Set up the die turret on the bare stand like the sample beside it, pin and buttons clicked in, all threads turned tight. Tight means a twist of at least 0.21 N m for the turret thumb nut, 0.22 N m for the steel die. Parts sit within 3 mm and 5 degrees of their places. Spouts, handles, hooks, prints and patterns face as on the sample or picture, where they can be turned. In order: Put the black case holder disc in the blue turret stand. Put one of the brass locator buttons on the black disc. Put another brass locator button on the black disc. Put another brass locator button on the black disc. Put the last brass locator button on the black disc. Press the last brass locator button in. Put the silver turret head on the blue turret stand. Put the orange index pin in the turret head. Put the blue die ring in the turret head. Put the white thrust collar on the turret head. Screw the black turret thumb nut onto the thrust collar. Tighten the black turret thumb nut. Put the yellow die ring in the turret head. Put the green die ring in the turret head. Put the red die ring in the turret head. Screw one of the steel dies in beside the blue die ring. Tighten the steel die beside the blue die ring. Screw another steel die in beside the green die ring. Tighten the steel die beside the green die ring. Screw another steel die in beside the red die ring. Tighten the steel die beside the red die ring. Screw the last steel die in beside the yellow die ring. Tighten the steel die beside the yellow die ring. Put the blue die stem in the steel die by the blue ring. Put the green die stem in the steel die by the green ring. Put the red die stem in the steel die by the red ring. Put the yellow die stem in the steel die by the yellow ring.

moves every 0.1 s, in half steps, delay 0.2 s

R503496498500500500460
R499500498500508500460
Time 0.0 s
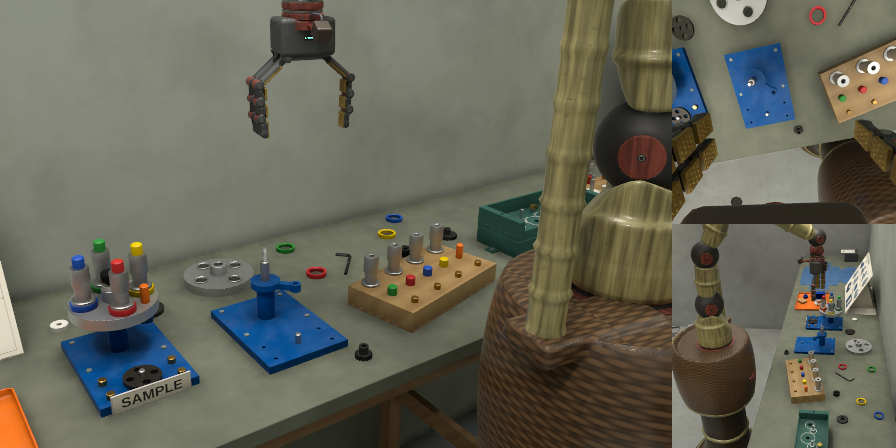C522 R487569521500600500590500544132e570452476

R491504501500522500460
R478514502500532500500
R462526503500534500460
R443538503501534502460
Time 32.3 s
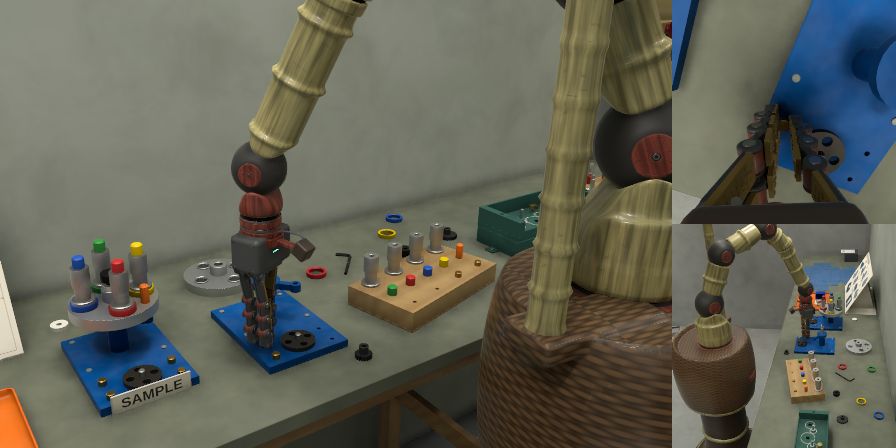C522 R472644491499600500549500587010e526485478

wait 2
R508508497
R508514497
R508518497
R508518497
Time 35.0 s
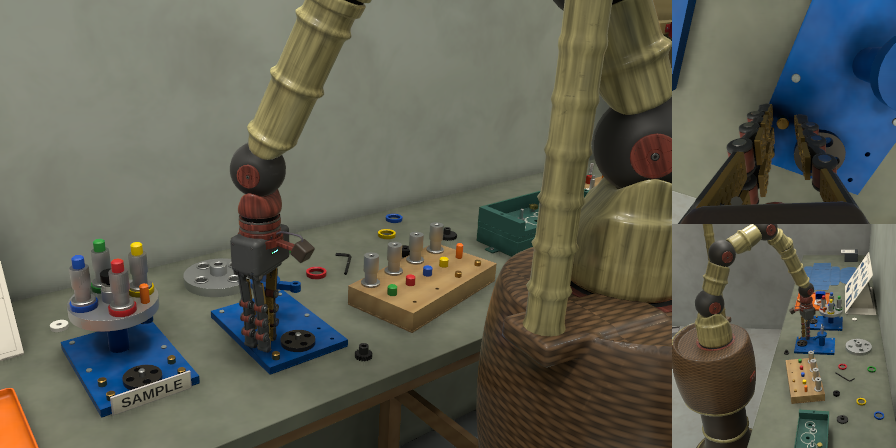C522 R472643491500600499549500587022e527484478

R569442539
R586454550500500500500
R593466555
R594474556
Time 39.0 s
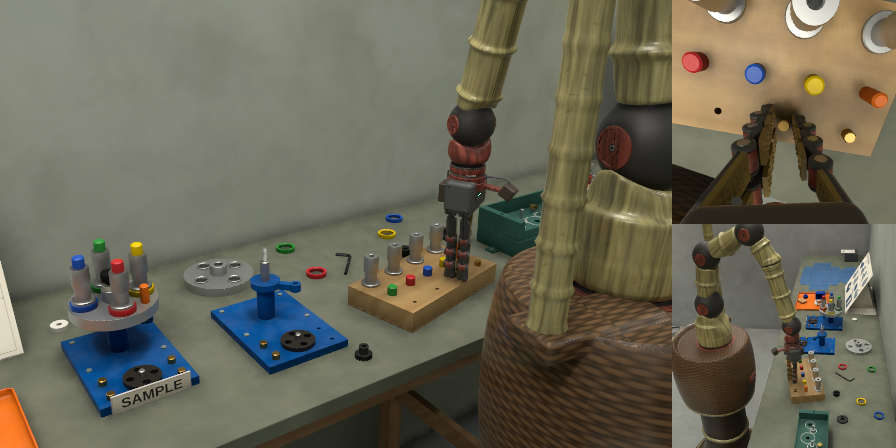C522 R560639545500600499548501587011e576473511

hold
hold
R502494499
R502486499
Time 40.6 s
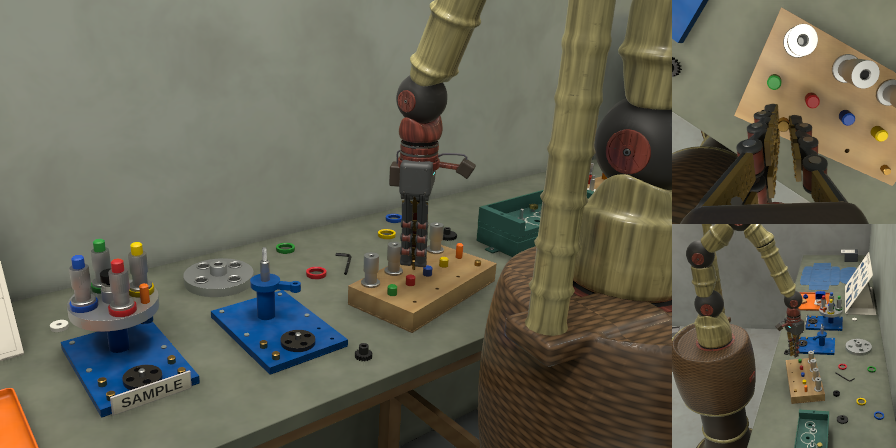C522 R531625523501600500519500598010e566464489

R414514431498480501500
R415524433498480501500
R421534434497478502500
R438546447498476504500
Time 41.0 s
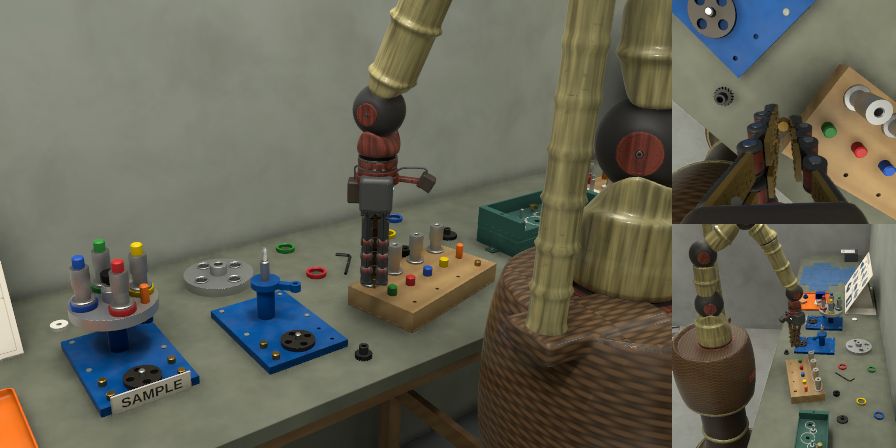C522 R513628509501600500505499600010e554467483

R455552462499476503500
R477546479499482503500
R493532493498490501500
R502516499
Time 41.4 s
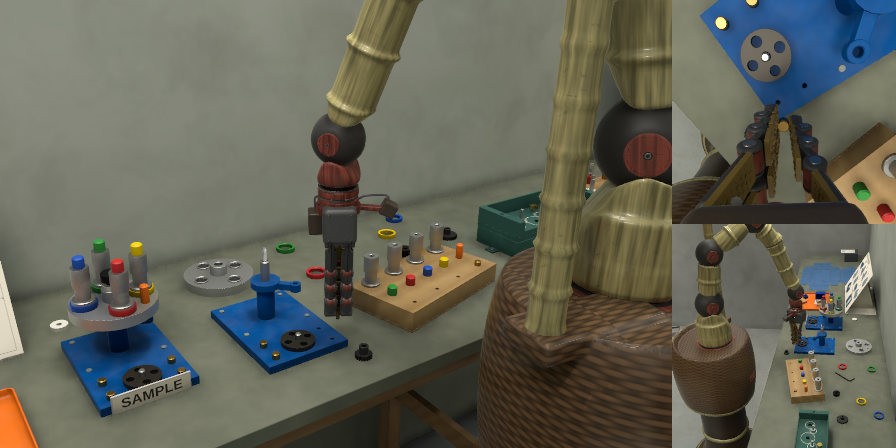C522 R500638499501600500488500599010e542475482

hold
hold
hold
R502502499
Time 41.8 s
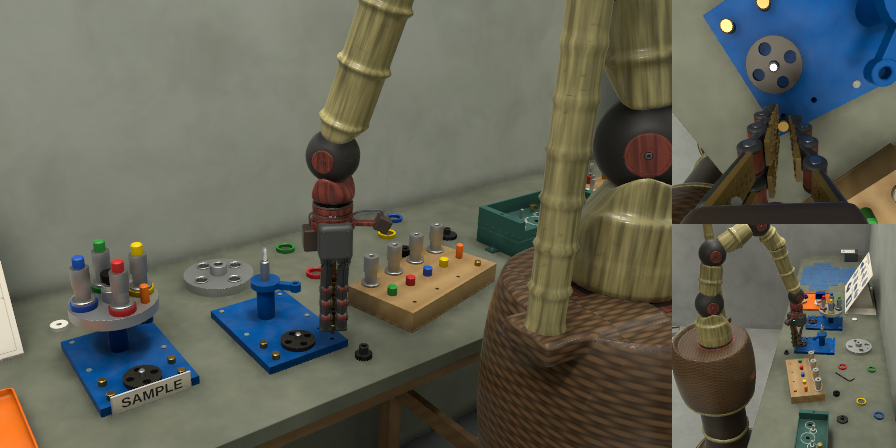C522 R500641498501600499486501599010e541477483

R502508499
R502510499
R502510499
R506508498
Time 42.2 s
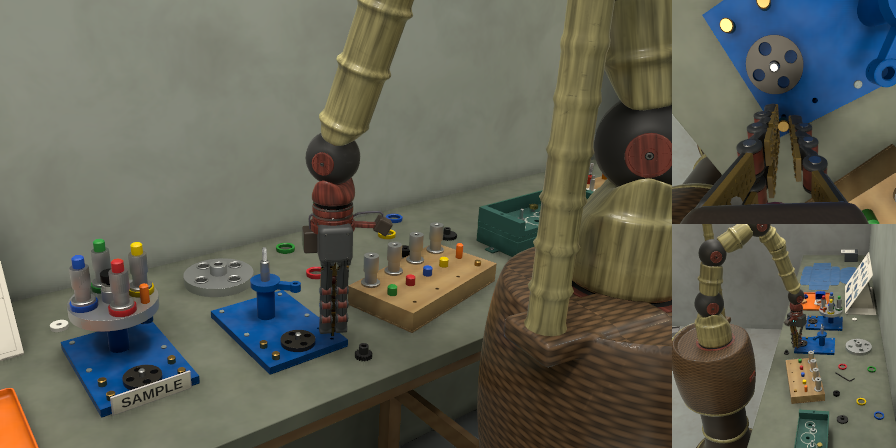C522 R500643498501600499486501599010e539478483

R510506496
R511506495
R510506496500500500500
hold
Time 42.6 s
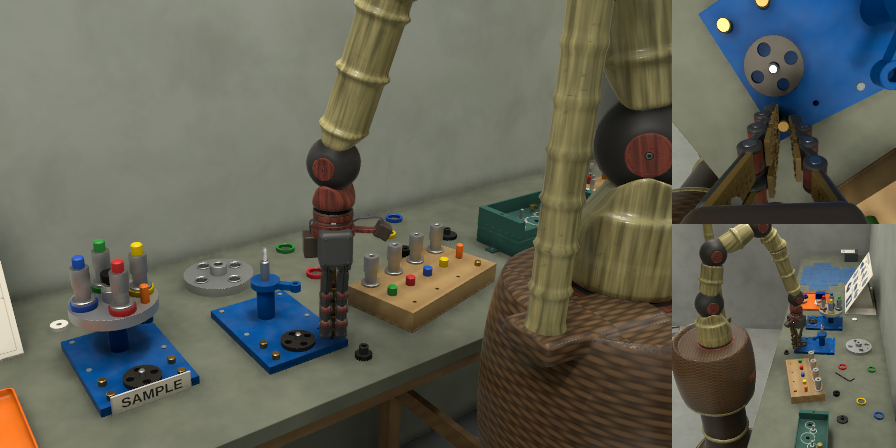C522 R500644498500600500486500599010e539479483

hold
hold
R510508496
R510514496
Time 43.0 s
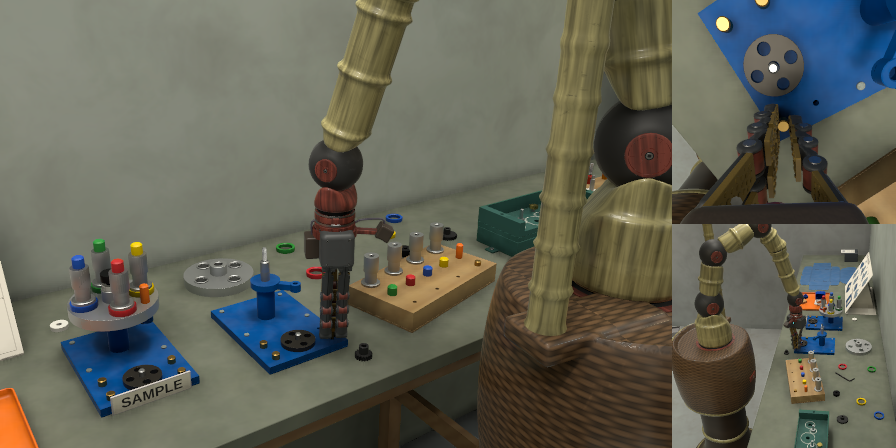C522 R500644498499600500486500599010e539479483

R510518496
R508520495
hold
hold
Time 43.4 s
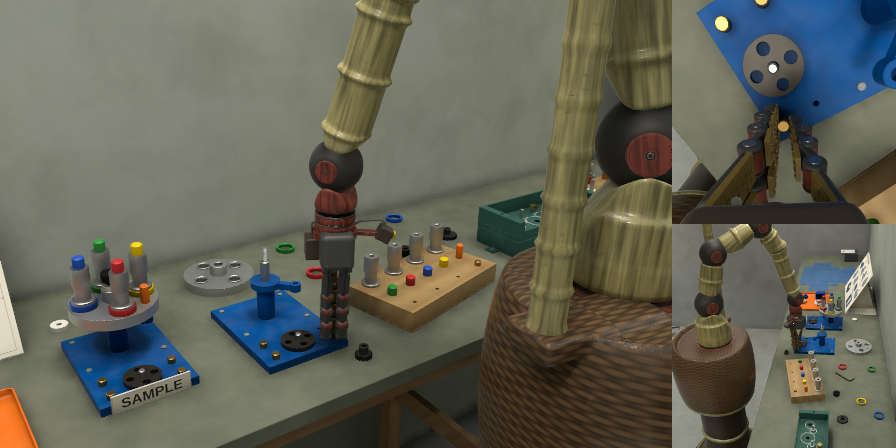C522 R500645498499600500486500599010e539479484

hold
R506502498
R503496498
R502494499
hold
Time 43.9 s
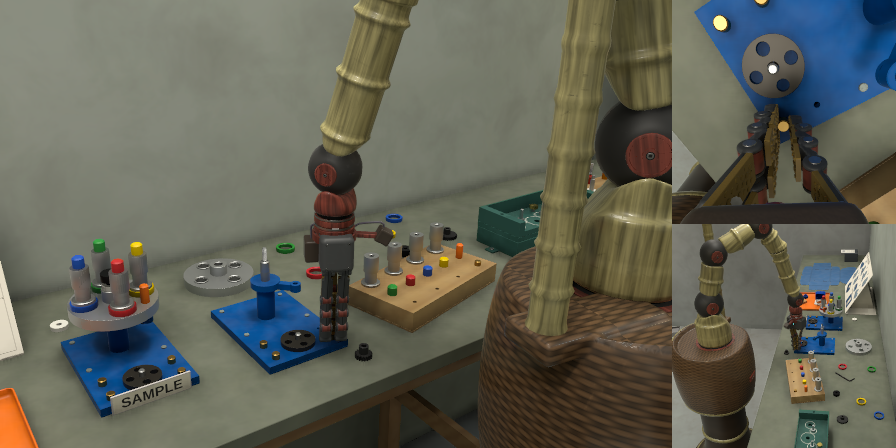C522 R500646498500600500486500599010e538480484

hold
R502494499500500500512
hold
hold
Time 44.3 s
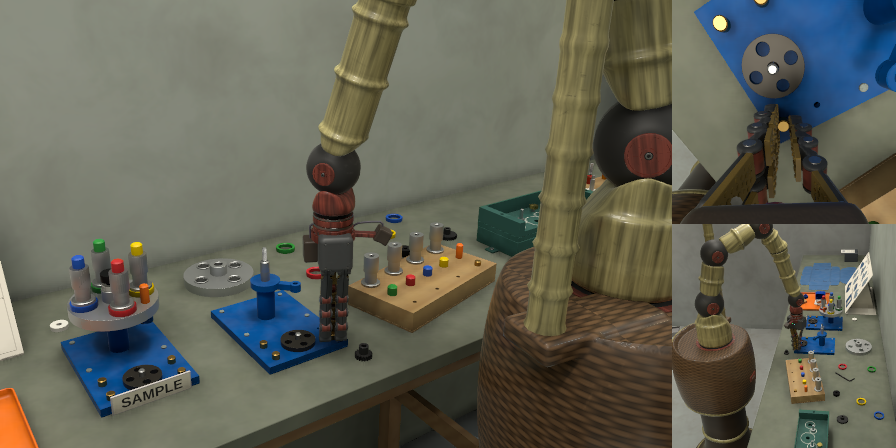C522 R500646498500600500486500599010e538480484

hold
hold
hold
R504498500
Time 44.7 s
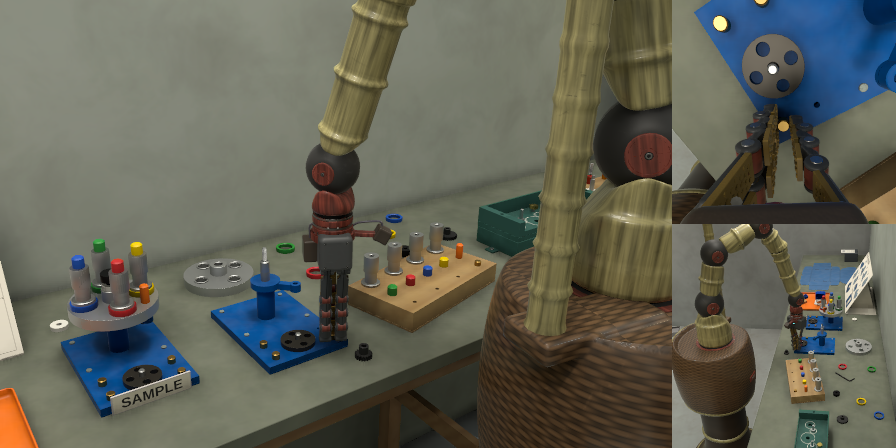C522 R500645498501600500486500599018e538480484

hold
R503492498
R503478498
R510460505
R522444517
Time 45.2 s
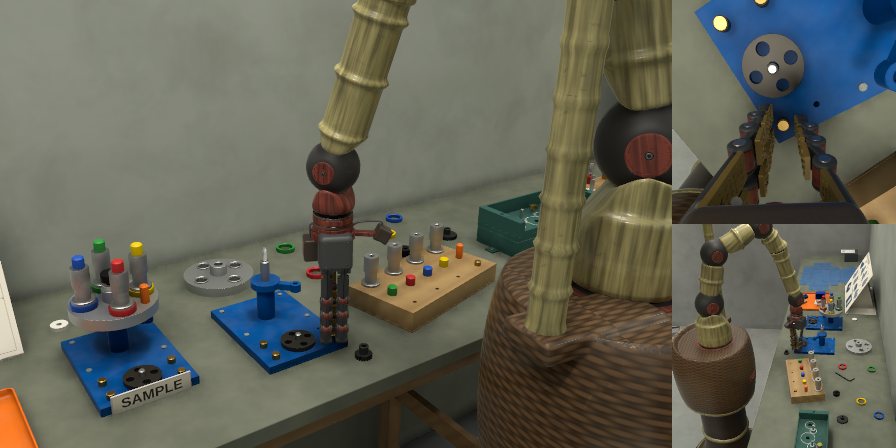C522 R500645498501600500486501599022e539479483

R542436533
R562440551
R580452563
R586462569
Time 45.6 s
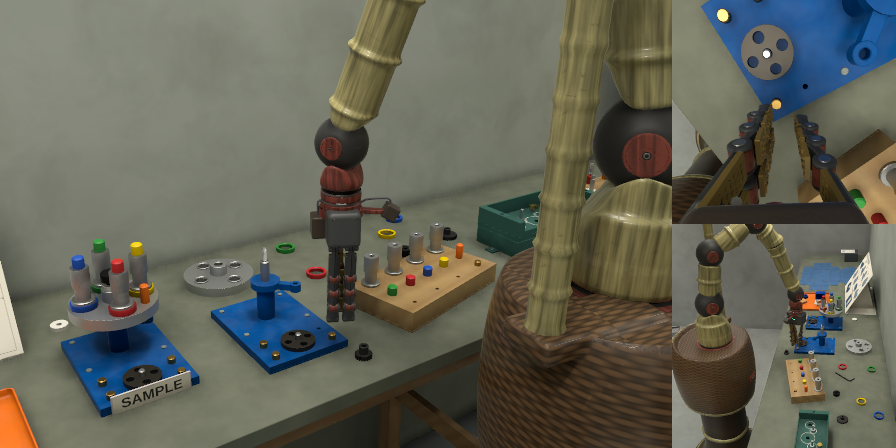C522 R504635502500600500486500599022e547472483

R587470571
R587476571502502499500
R588480572
R590482571
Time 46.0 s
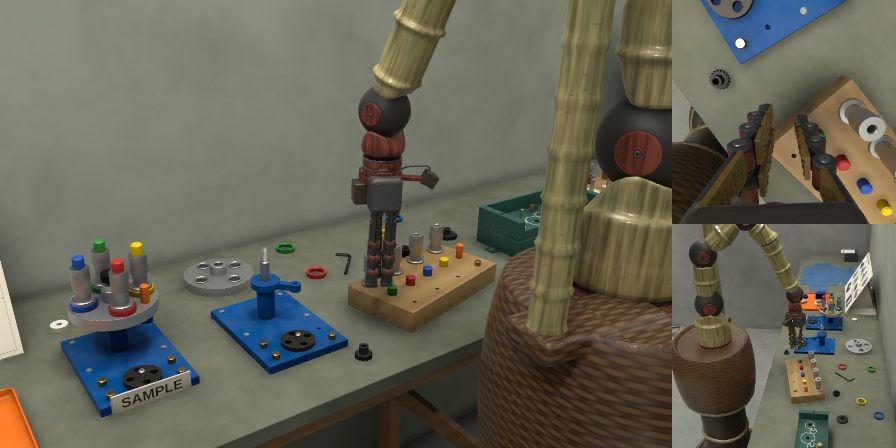C522 R521627516500600499486501599022e561465487

R591484573
R591484573
R591486573
R591490573
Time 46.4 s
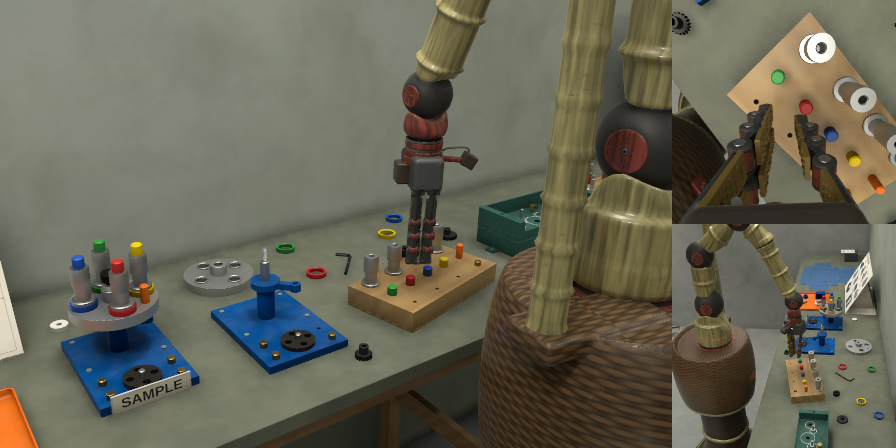C522 R541623533499600499487501599022e575462494

R591496573501502497500
R590504571
R580518563
R562536551
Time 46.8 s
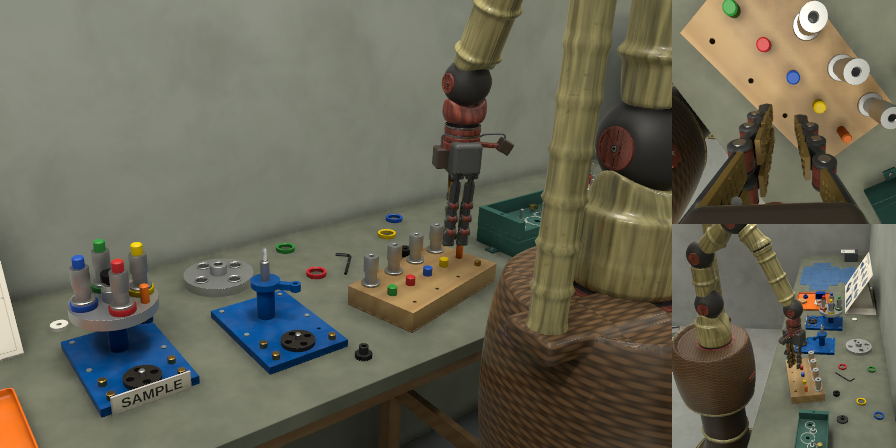C522 R560622548499600498487502599022e583463501

R541542531
R520536513
R507524503
hold
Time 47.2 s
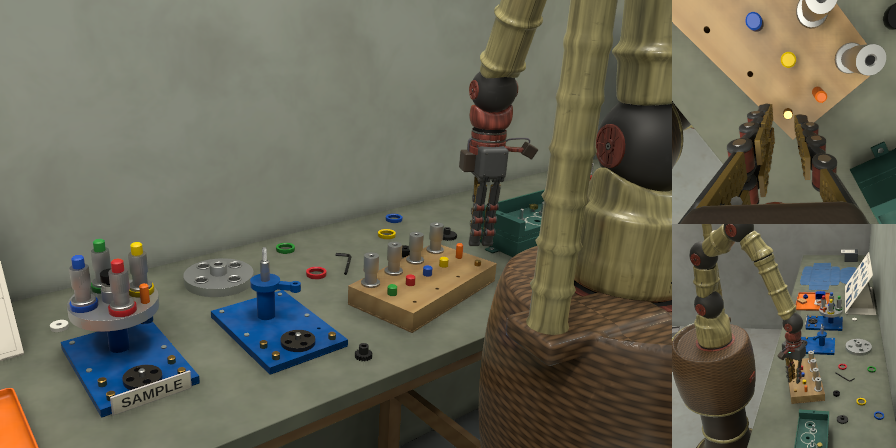C522 R571628557499600498488502599022e586467509

hold
hold
R500506500
R501514502
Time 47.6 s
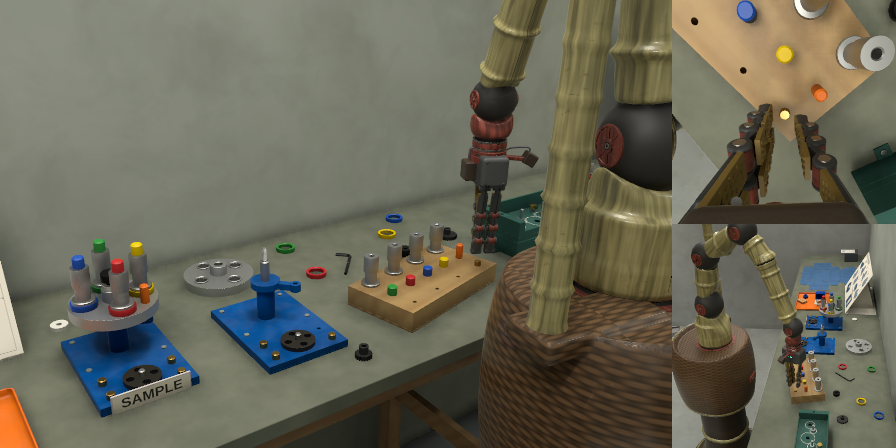C522 R571631558500600499488501599022e585469511

R501526502
R502532499
R501528497
R502518499
